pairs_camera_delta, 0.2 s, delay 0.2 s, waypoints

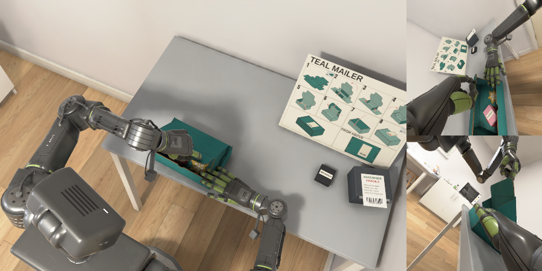R 56 202 1416, -53 4 85, -69 -60 -40, 28, tips 55 104 75, 26 140 101, 5 153 102, -17 146 96, -40 125 81. L -75 58 1240, -10 24 97, -99 6 -11, 0, tips 33 -78 95, 29 -109 121, 5 -40 64, -10 -38 59, -22 -37 55. Base. Camera 2136, 1 -48 -88

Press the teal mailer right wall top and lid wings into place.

R: position x=+0 y=+5 z=+5 rotation rx=-1.7 ry=+0.9 rz=+0.3 grip=-1 thumb thumb_x=+1 thumb_y=+0 thumb_z=+0 index index_x=+0 index_y=+3 index_z=-4 middle middle_x=+1 middle_y=-3 middle_z=+3 ring ring_x=+0 ring_y=-4 ring_z=+4 little little_x=+1 little_y=-5 little_z=+7 | L: position x=-11 y=+28 z=+30 rotation rx=+0.0 ry=-0.1 rz=+0.2 thumb thumb_x=+0 thumb_y=+0 thumb_z=+1 index index_x=+0 index_y=+3 index_z=+1 middle middle_x=+0 middle_y=+0 middle_z=+0 ring ring_x=+0 ring_y=+0 ring_z=+0 little little_x=+0 little_y=+0 little_z=+0 | base forward=+1 left=+0 turn_left=+0.0
